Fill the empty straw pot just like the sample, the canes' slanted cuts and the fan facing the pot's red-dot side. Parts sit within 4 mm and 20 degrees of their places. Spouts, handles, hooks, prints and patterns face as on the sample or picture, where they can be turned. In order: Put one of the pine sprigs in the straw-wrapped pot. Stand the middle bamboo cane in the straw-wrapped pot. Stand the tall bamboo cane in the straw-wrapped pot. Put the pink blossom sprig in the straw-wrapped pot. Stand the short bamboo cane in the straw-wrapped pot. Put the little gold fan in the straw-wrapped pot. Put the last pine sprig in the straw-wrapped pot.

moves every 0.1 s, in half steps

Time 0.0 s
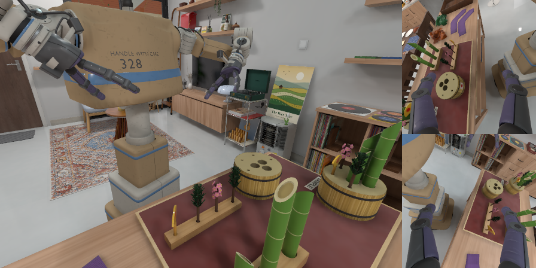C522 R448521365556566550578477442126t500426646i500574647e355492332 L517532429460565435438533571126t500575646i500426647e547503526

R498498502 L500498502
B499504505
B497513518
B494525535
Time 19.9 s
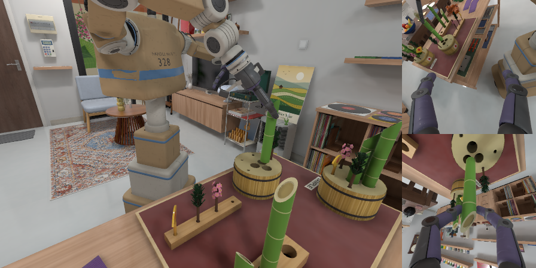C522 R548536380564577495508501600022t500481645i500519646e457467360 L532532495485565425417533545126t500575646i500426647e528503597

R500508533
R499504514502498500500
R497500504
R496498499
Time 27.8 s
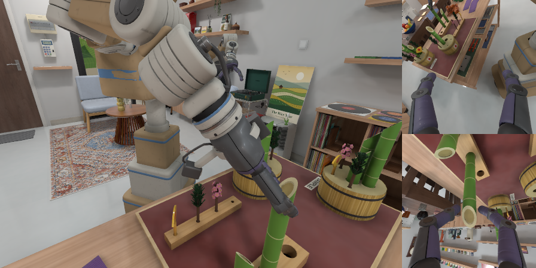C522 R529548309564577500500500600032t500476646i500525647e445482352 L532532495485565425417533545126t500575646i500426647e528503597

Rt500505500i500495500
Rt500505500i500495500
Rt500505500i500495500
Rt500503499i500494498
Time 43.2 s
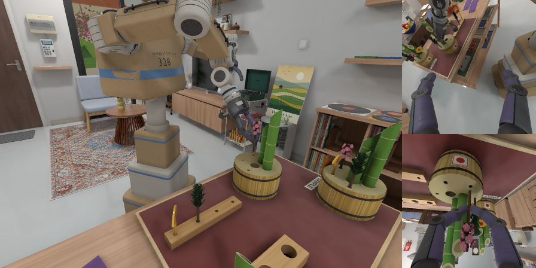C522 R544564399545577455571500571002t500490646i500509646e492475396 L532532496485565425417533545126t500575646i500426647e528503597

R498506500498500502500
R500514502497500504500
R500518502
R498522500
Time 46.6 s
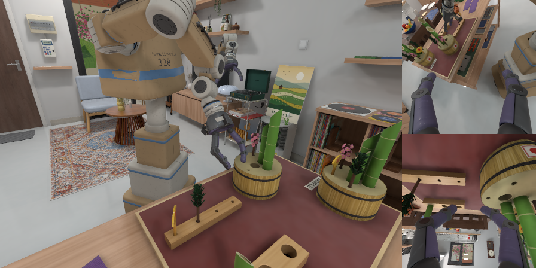C522 R524570372537577448580501560046t500468646i500531647e479477374 L532532496485565425417533545126t500575646i500426647e528503597

R468490398500520498500
R469490394500522498500e436510441
R471492397500522500500e437524447
R472492397500520500500e441522456
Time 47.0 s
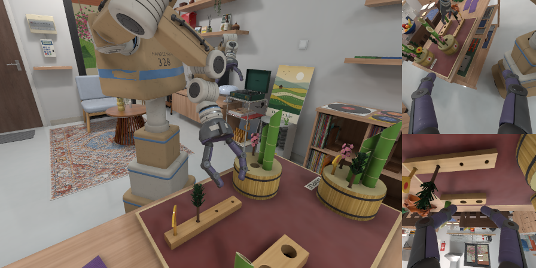C522 R516568346527577443590501544046t500468646i500531647e465479362 L532532495485565425417533545126t500575646i500426647e527503597

R475492396498520498500e448524464
R481494397498520498500e462520477
R485496395498518498500e471524482
R492500401500514498500e479524490 Le503496496
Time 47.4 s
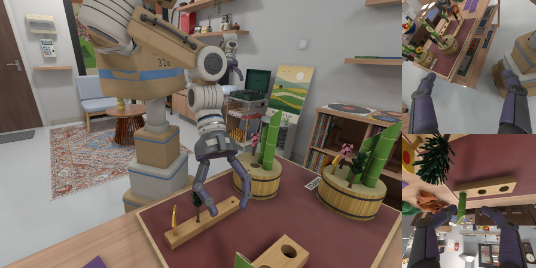C522 R512568322519577439595500530046t500468646i500531647e455483356 L532532495485565425417533545126t500575646i500426647e528504597

R499504410500508500500
R503502429
R505504452
R506500477
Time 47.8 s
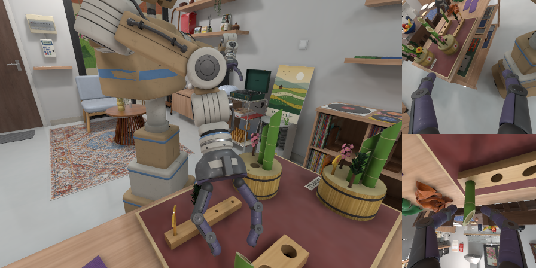C522 R512569306516577438597500526046t500468646i500531647e454486355 L532532495485565425417533545126t500575646i500426647e527503597

R503498494
R500496502
hold
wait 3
R499498504
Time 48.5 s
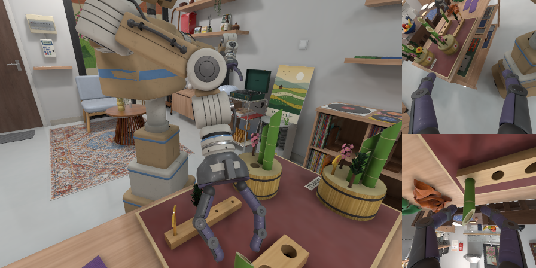C522 R513569305517577438596500526046t500468646i500531647e454486355 L532532495485565425417533545126t500575646i500426647e527503597

R499498506
hold
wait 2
R500496502
hold
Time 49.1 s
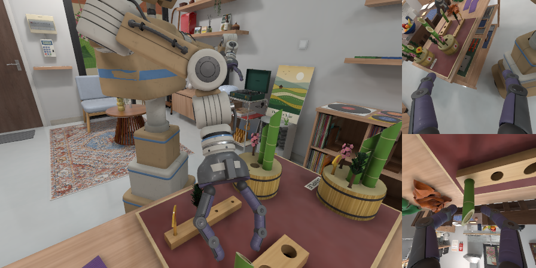C522 R513569305517577438596500526046t500468646i500531647e454487355 L532532495485565425417533545126t500575646i500426647e527503597

hold
hold
R500504490t500505500i500495500
R504512478
R507514475t500505500i500495500
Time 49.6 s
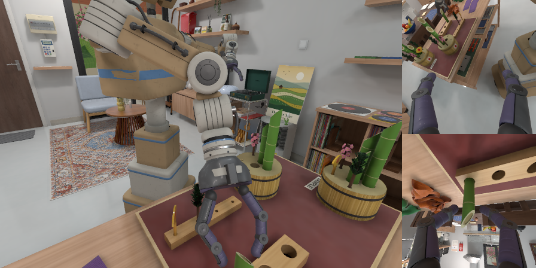C522 R514571303517577438596500526039t500472646i500528647e456488356 L532532495485565425417533545126t500575646i500426647e527503597

R504512478t500505500i500495500
R502504488t500505500i500495500
Rt500505500i500495500
Rt500505500i500495500
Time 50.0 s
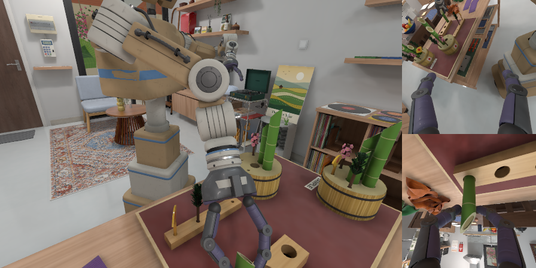C522 R515573300517577438596500526027t500478646i500522647e458490357 L532532495485565425417533545126t500575646i500426647e527503597

Rt500505500i500495500
Rt500503499i500496499
Rt500507497i500488496
Rt500511495i500481492
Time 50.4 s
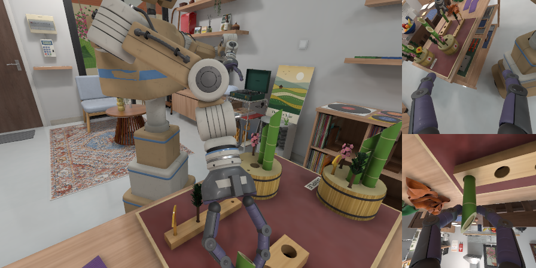C522 R515573300517577438596500527024t500480646i500521647e458490357 L532532495485565425417533545126t500575646i500426647e527503597

R498494502t500512495i500480492
R498478502498498500500t500513495i500480492
R497456504498496500500
R497436506500488500500
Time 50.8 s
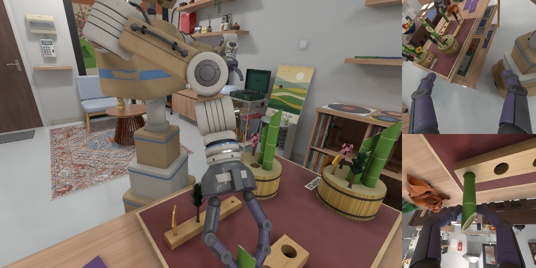C522 R515570300518576438596500528022t500481645i500520646e456487356 L532532495485565425417533545126t500575646i500426647e527503597

R498426510500480500500
R501430527500472500500
R506440544500468500500
R509454559500464500500
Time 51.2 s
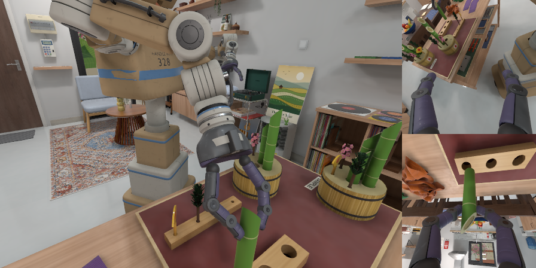C522 R516554305530576443589500546022t500481645i500520646e444480352 L532532495485565425417533545126t500575646i500426647e527503597

R513468570500462500500
R514482576502462500500
R512492576502464500500
R514494576500464500500
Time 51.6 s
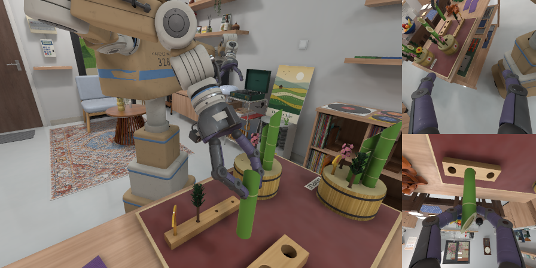C522 R519550321544576453572500569022t500481645i500520646e436479350 L532532495485565425417533545126t500575646i500426647e527503597

R517494574500464500500
R519494575502462500500
R521496575502462500500
R521494573500464498500
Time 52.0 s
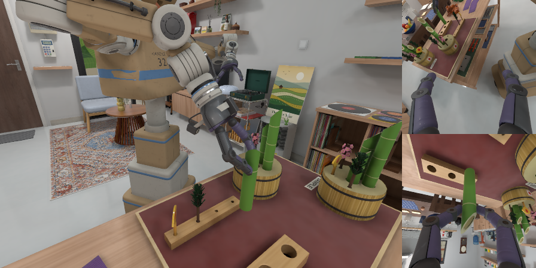C522 R523550335554577466553501585022t500481645i500520646e433479350 L532532495485565425417533545126t500575646i500426647e528503597

R521492573500462498500
R523492572502462500500e512494502
R525492572500464500500e522490504
R527492574500462500500e524492504
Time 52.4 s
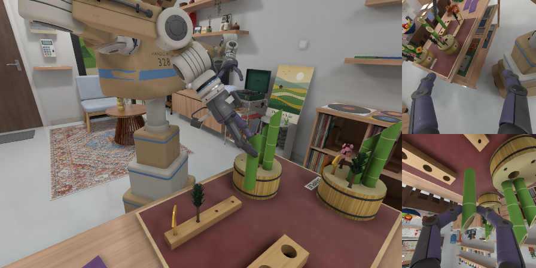C522 R530549353562576484524501597022t500481645i500520646e435478350 L532532495485565425417533545126t500575646i500426647e528503597

R527492572500462500500e526496505
R528490570502464500500e529492507
R529490573502464500500
R529494573500470500500
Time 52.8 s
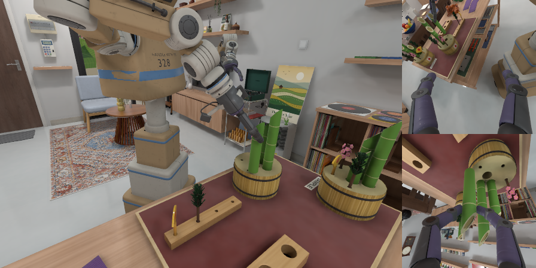C522 R536548370564577502496500600022t500481645i500520646e441477351 L532532495485565425417533545126t500575646i500426647e528503597

R526496570500480498500
R518502554500488500500
R511506530
R502504513
